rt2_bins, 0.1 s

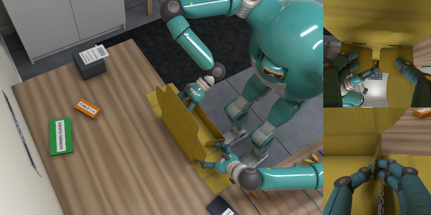R 547 -101 34, 83 -3 -55, -3 -100 -1, 0, tips 0 -10 145, 12 5 144, -12 3 146. L 555 126 43, -8 -79 -61, 100 -9 -1, 69, tips 0 44 146, 12 -43 148, -12 -42 147. Base. Camera 1042 440 1199, -33 -43 -84, -81 59 2

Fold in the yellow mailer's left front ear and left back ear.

0 128 128 128 128 128 128 255 128 128 128 128 128 128 128 128 128 128 121 128 128 128 128 95 128 128 128 128 128 128 128 128 128 128 128 128
